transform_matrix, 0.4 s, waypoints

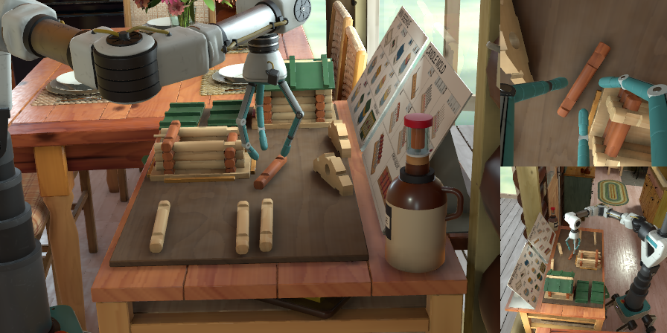R 504 -385 67, 0 0 -100, -75 66 0, 53, tips 0 -33 200, 28 16 199, -29 17 200. Base. Camera -116 -1828 620, 35 87 -35, 92 -39 -4
matrix: -0.661 -0.750 0.004 0.504 -0.750 0.661 0.002 -0.385 -0.004 -0.002 -1.000 0.067; gripper: 0.053; thumb: 0.000 -0.033 0.200; index: 0.028 0.016 0.199; middle: -0.029 0.017 0.200
base: 0.000 0.000 0.000

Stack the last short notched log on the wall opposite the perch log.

matrix: -0.647 -0.762 0.005 0.504 -0.762 0.647 0.000 -0.385 -0.003 -0.004 -1.000 0.047; gripper: 0.041; thumb: 0.000 -0.029 0.199; index: 0.025 0.014 0.199; middle: -0.025 0.014 0.199
